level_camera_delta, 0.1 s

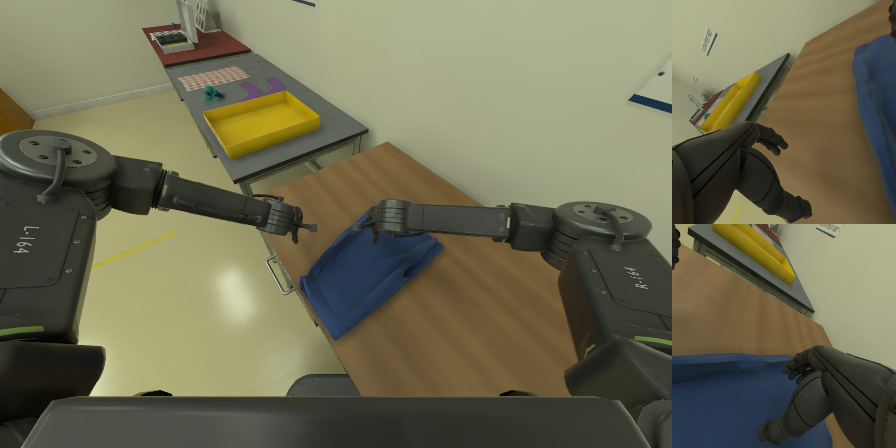R 112 540 403, 0 100 0, 0 0 100, 65, tips 13 1 105, 18 78 106, 3 78 106, -10 79 102, -23 79 90. L -117 540 404, 0 100 0, 0 0 -100, 65, tips 13 0 104, 20 -78 105, 5 -78 105, -8 -34 55, -18 -32 50. Base. Head 0 52. Camera 1442, 0 79 62, 100 0 0

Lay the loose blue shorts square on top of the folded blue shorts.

R501500500t500500500i500500500m500500500r500500500l500499501 L501500500500500500499t500500500i500500500m500500500r500500499l500500500 B500506490 E500500
